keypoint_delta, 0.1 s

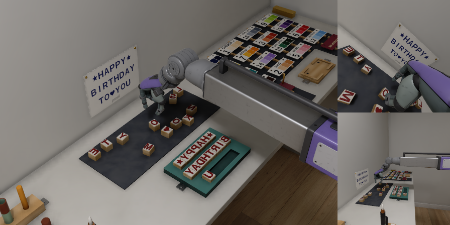R -67 844 1042, 0 100 0, -75 0 66, 18, tips 15 22 122, 15 73 123, 6 36 87, -9 32 78, -19 32 70. Base. Camera 1743, -1 64 77, 100 2 0

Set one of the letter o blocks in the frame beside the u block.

R505500504497501502503501496t501499500i500499500m500500499r500500499l501501500 B500500500
